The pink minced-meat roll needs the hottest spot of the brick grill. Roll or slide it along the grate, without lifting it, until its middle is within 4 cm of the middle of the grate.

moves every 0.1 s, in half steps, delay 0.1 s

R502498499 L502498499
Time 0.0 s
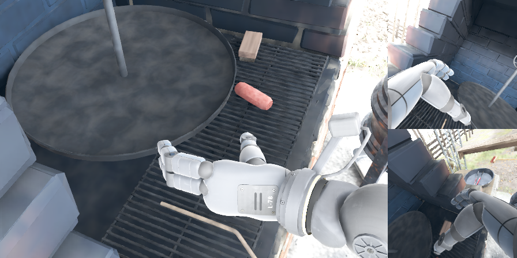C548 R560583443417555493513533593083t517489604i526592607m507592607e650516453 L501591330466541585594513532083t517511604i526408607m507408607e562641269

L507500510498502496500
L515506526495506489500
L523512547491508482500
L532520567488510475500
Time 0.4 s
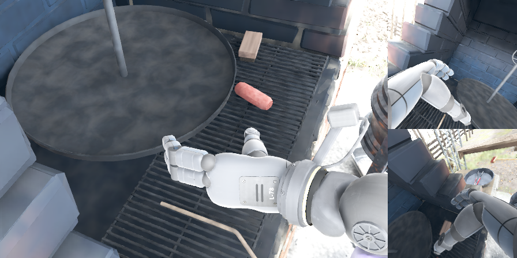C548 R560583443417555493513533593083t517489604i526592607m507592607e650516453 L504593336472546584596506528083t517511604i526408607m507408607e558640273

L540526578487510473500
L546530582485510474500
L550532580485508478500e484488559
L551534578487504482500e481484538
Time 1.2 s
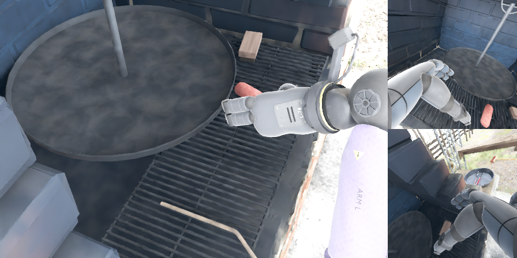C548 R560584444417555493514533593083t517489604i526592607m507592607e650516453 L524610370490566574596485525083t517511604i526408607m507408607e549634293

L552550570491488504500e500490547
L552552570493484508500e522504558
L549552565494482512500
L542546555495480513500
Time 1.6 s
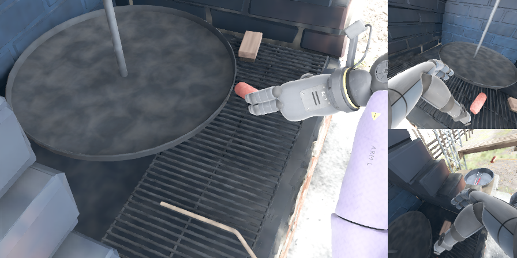C548 R560584444417555493514533593083t517489604i526592607m507592607e650516453 L533620384480569569593491536083t517511604i526408607m507408607e550633301

L533540544497482512500
L522528532500486509500
L513516518501492506500
hold
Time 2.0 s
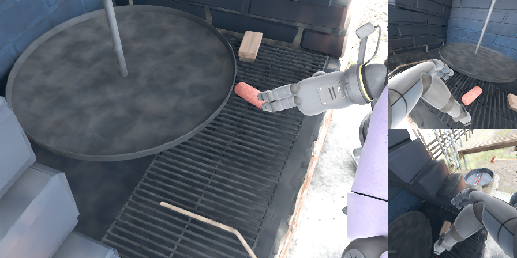C548 R560584444417555493513533593083t517489604i526592607m507592607e650516453 L538628393466568565588500547083t517511604i526408607m507408607e558634312

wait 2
L501498497
hold
L500498496
L502496495
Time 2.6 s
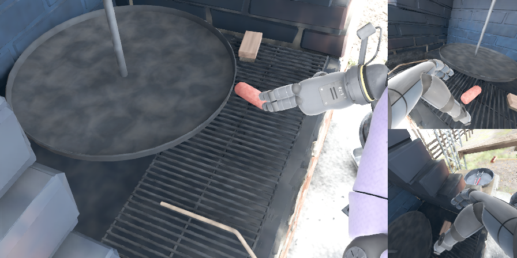C548 R560584444417555493513533593083t517489604i526592607m507592607e650516453 L539628393466568565588500547083t517511604i526408607m507408607e558634312

hold
hold
L499500498t500499500i500501500m500501500e492494502
L495508503500494500500t500489501i500512500m500512500e487488504
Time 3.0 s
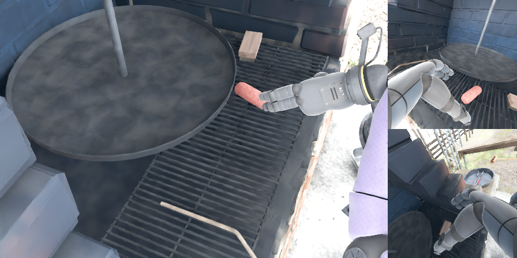C548 R560584444417555493513533593083t517489604i526592607m507592607e650516453 L539628393466568565588500547083t517511604i526408607m507408607e557634312

L488518508501488502500e486484509
L485528514503484501500t500490501i500512500m500512500e488484517
L479532521503484501500t500494500i500504500m500504500e491482522
L477530527500488500500t500495500i500505500m500505500e490478525
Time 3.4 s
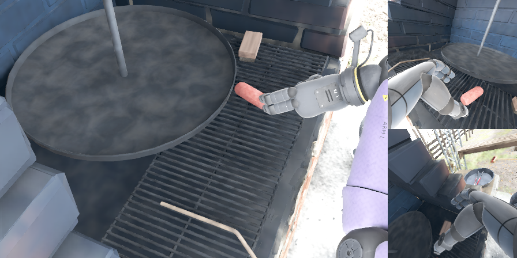C548 R560584444417555493514533593083t517489604i526592607m507592607e650516453 L536633395459567562584500555064t517500606i526421607m507421607e555631315

L478528528500492500500t500491501i500505500m500502500e489476523
L477528531t500498500i500503500m500503500e488476521
L479526530t500492500i500505500m500502500e487474520
L479522526t500502500i500500499m500500499e486474518
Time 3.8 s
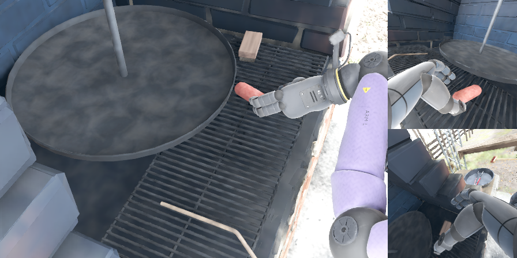C548 R560584444417555493513533593083t517489604i526592607m507592607e650516453 L530640402456567560581500559054t517494606i526424607m507424607e552625320

L484518521i500499500m500499500e486476518
L488512517t500504500i500499500m500499500e490480516
L492508511e494484512
L495502504e498492505
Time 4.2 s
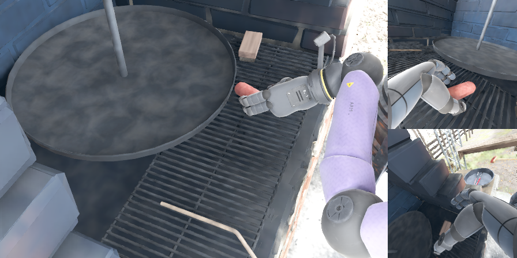C548 R560584444417555493514533593083t517489604i526592607m507592607e650516453 L526644407456567560581500559055t517495606i526424607m507424607e550621323

Le499498503
hold
hold
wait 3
L501496497
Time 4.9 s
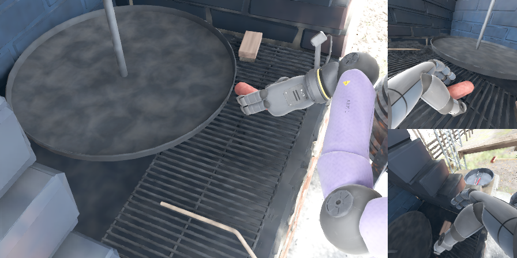C548 R560584444417555493513533593083t517489604i526592607m507592607e650516453 L526644408456567560581500559056t517495606i526424607m507424607e550621323

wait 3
Lt500496500i500505500m500505500
hold
Lt500496500i500505500m500505500
Lt500496500i500505500m500505500
Lt500496500i500505500m500505500
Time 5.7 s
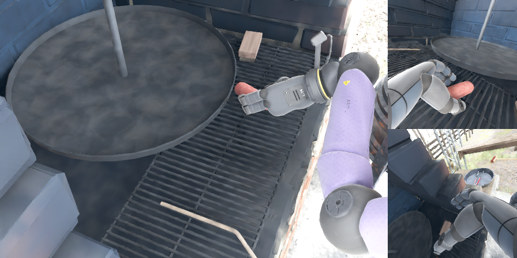C548 R560584444417555493513533593083t517489604i526592607m507592607e650516453 L526644408456567560581500559047t517492606i526429607m507429607e550621323

Li500505500m500505500
Lt500496500i500505500m500505500
Lt500496500i500505500m500505500
Lt500496500i500505500m500505500
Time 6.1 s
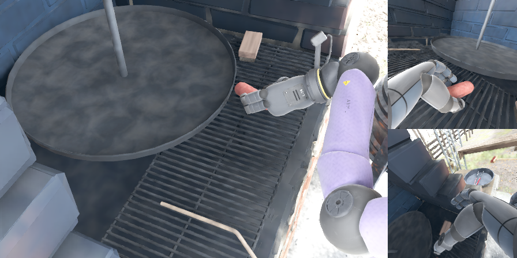C548 R560584444417555493513533593083t517489604i526592607m507592607e650516453 L526644408456567560581500559037t517488606i526435607m507435607e550621323

Lt500496500i500505500m500505500
Lt500496500i500505500m500505500
Lt500495500i500505500m500505500
Lt500500499i500501500m500505500
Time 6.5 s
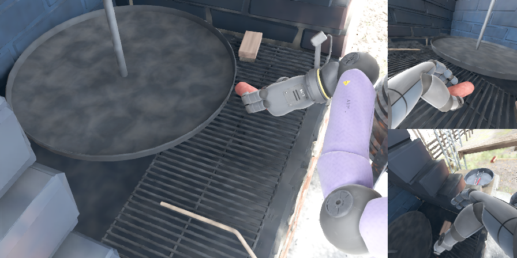C548 R560584444417555493513533593083t517489604i526592607m507592607e650516453 L526644408456567560581500559028t517484606i526440607m507440607e550621323

Li500499500m500506500
hold
Lt500499500m500506499
hold
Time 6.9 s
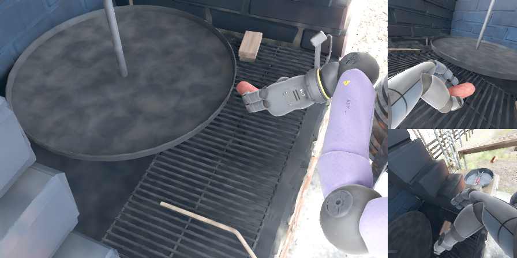C548 R560584444417555493513533593083t517489604i526592607m507592607e650516453 L526644408456567560581500559027t517485605i526443607m507443607e550621323

Lm500506500
hold
Lt500498500i500501499m500501499
Lt500494500i500504499m500502499
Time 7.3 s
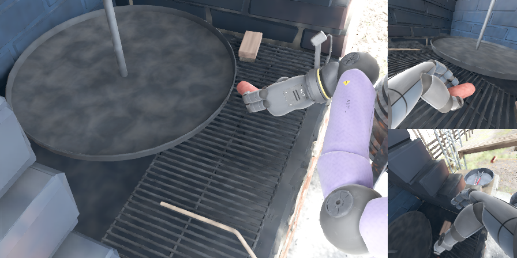C548 R560584444417555493513533593083t517489604i526592607m507592607e650516453 L526644408456567560581500559026t517485605i526443607m507443607e550621323

Lt500493499i500504498
L497496490500498500500i500504499m500503499e494496496
L491496478t501494499i500505499e484494485
L484498463501496502500e478498473
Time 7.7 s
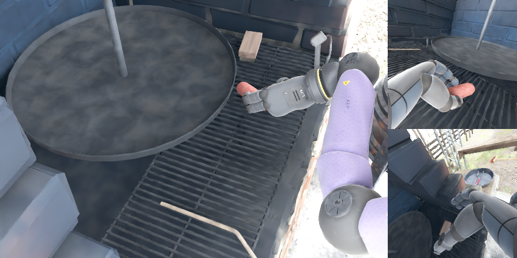C548 R560584444417555493513533593083t517489604i526592607m507592607e650516453 L525644406456567559580500560023t516482605i526444607m507444607e549620322

L482498453500494500500e478504464
L477498444500494500500e477506458
L473498440500494500500
L472498438500494500500
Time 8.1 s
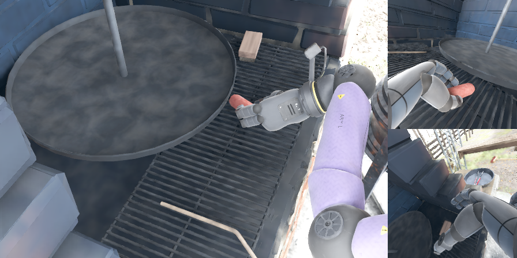C548 R560583444417555493513533593083t517489604i526592607m507592607e650516453 L520644395453567558578500563022t516482605i526445606m507445606e544621312

L474498437499492498500
L475498439499492498500e481500451
L476498445500494500500e480496454
L480498454500496500500e488500461
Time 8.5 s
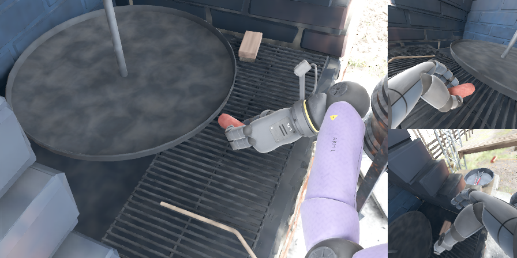C548 R560584444417555493513533593083t517489604i526592607m507592607e650516453 L515644382451568555575500567022t517482605i526445606m507445606e540622302

L485498465499496498500e498508472
L491498478e503508483
L497498490
hold
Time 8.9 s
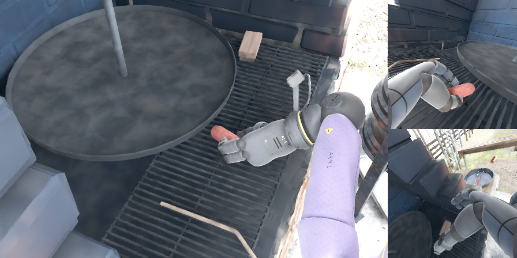C548 R560583444417555493513533593083t517489604i526592607m507592607e650516453 L512644377451568554573499568022t517482605i526445606m507445606e540623297

L501498497
hold
Lt500498500i500501500m500501500
Lt499500500i500499500m500499500
Lt500502500i500498500m500498500
Lt500504500i500496500m500496500
Lt500510500i500486500m500487500
Lt500513500i500483500m500484500
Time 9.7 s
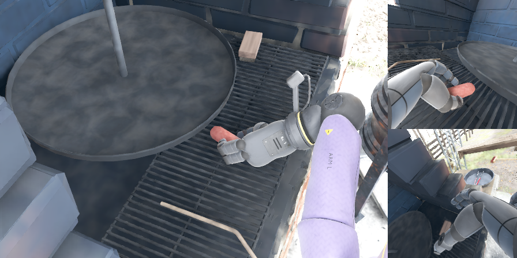C548 R560584444417555493513533593083t517489604i526592607m507592607e650516453 L512645377451568554573500568027t516485605i526442607m507442607e540623297

Lt500507500i500487500
Lt500502500
hold
hold
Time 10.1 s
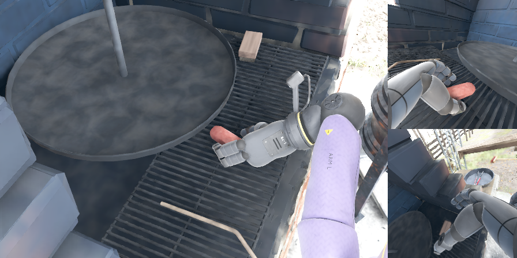C548 R560584444417555493513533593083t517489604i526592607m507592607e650516453 L512645377451568554573500568050t516493606i526427607m507427607e540623297

L507492492502500504500
L520486477504500505500e513520480
L531474458508502507500e524536462
L538458446511506510500e531542445
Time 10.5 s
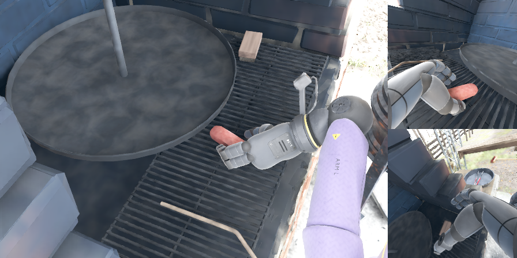C548 R560584444417555493513533593083t517489604i526592607m507592607e650516453 L516642373449565556574500567050t516493606i526427607m507427607e542627293

L537448442512508512500e533540440
L529444446512510512500e532532442
L520450455511510510500e527524451
L513458467510508506500e523518465
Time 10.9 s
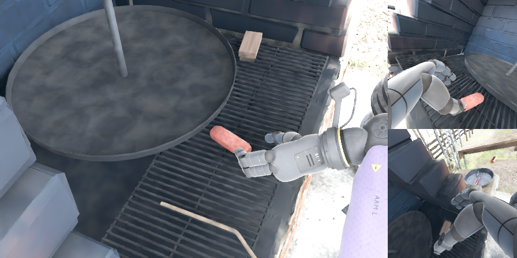C548 R560583444417555493513533593083t517489604i526592607m507592607e650516453 L522630362448556565578500562050t516493606i526427607m507427607e549634281

L507472481506506504500e515512481
L502486490
L501494497501500502500
hold
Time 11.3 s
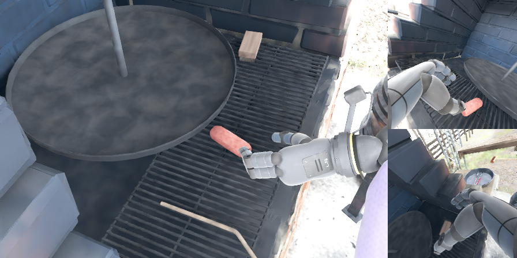C548 R560584444417555493513533593083t517489604i526592607m507592607e650516453 L523627359449553568580500560050t516493606i526427607m507427607e551636278

hold
hold
hold
L502498499
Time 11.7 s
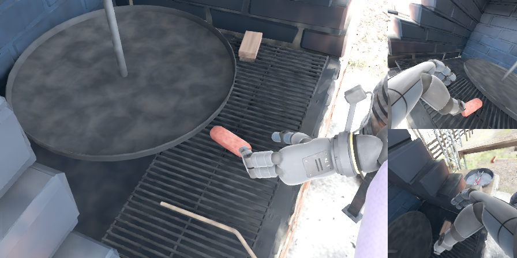C548 R560583444417555493513533593083t517489604i526592607m507592607e650516453 L523627360449553568580500560050t516493606i526427607m507427607e551636278

hold
hold
L502498499
hold
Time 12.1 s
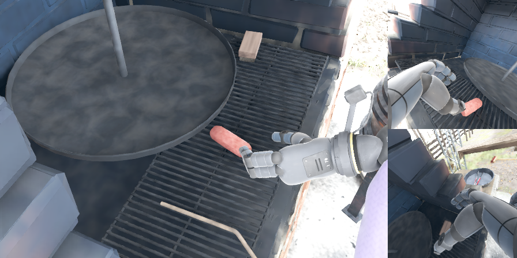C548 R560583444417555493513533593083t517489604i526592607m507592607e650516453 L523627360449553568580500560050t516493606i526427607m507427607e551636278

done
